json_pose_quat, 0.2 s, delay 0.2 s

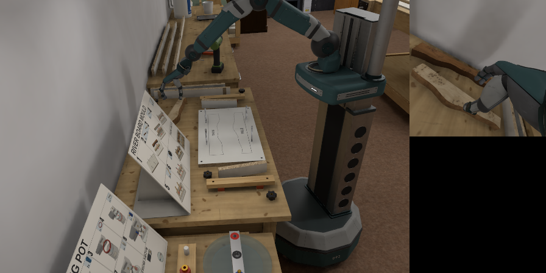R 701 -227 71, 4 9 -99, 87 -49 -1, 63, tips 15 8 124, 24 85 125, 6 86 125. Base. Camera 875 1162 732, -19 -82 -54, -96 26 -7
{"arm": {"position": [0.701, -0.227, 0.071], "rotation": [0.029, -0.861, -0.507, -0.042], "gripper": 0.063, "thumb": [0.015, 0.008, 0.124], "index": [0.024, 0.085, 0.125], "middle": [0.006, 0.086, 0.125]}, "base": [0.000, 0.000, 0.000]}

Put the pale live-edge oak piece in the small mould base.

{"arm": {"position": [0.704, -0.224, 0.065], "rotation": [0.028, -0.860, -0.507, -0.045], "index": [0.024, 0.086, 0.125], "middle": [0.006, 0.085, 0.125]}}
